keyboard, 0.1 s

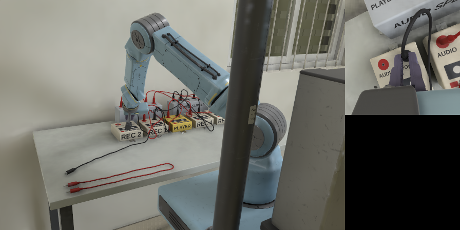R -175 448 1207, -19 76 62, 95 -1 30, 10. Base. Camera 519, 2 33 94, 100 -5 0

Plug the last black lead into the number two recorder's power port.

> f3 x10
